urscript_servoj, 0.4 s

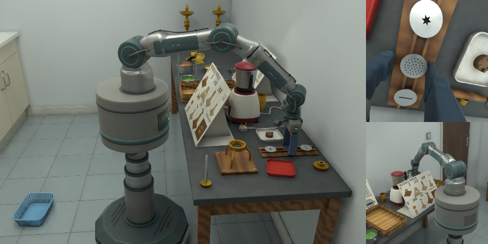R joints 0 72 59 6 52 -26, 733 22 24, -4 8 -100, -37 92 9, 62. Torso joints 232. Base. Camera 699 -1405 825, -27 85 -45, 95 30 -1
servoj([-0.0019, 1.2518, 1.0264, 0.1079, 0.9004, -0.4465])
rq_move(79)
set_torso([0.232])
set_base([0.000, 0.000, 0.0000])

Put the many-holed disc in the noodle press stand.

servoj([-0.0013, 1.2532, 1.0226, 0.1076, 0.9037, -0.4465])
rq_move(127)
